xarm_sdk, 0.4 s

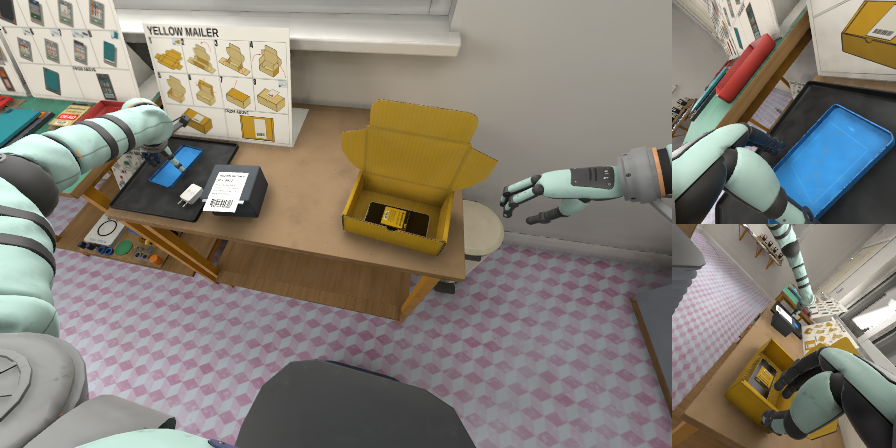R 479 -191 885, 3 17 -99, 17 97 17, 24, tips 12 21 104, 18 57 105, 3 58 105. L 576 633 739, -1 0 -100, -14 -99 0, 81, tips 13 11 103, 18 -87 105, 3 -90 105. Base. Head 14 45. Camera 201 21 1242, 48 17 -86, 24 -97 -6
right.set_servo_cartesian([479.4, -191.2, 884.7, 170.2, -0.1, 170.2])
right.set_gripper_position(251)
right.move_thumb(12.4, 21.2, 104.1)
right.move_index(17.5, 57.3, 104.9)
right.move_middle(3.4, 57.9, 105.1)
left.set_servo_cartesian([576.1, 632.8, 739.3, 179.9, 0.3, -8.2])
left.set_gripper_position(850)
left.move_thumb(12.7, 10.7, 103.2)
left.move_index(17.8, -87.1, 104.9)
left.move_middle(3.5, -89.8, 105.3)
base.move(0.0, 0.0, 0.0)
head.move(14.3, 44.8)

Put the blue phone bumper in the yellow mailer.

right.set_servo_cartesian([478.9, -191.6, 884.9, 170.1, -0.1, 170.2])
right.move_thumb(12.6, 21.4, 103.9)
right.move_index(17.6, 57.4, 104.9)
right.move_middle(3.3, 58.5, 105.9)
left.set_servo_cartesian([575.4, 633.4, 725.6, 180.1, 0.1, -8.3])
left.move_thumb(13.4, 10.8, 103.4)
left.move_index(18.0, -89.1, 104.1)
left.move_middle(3.5, -89.5, 105.9)
base.move(0.1, 0.0, 0.0)
head.move(14.1, 44.8)
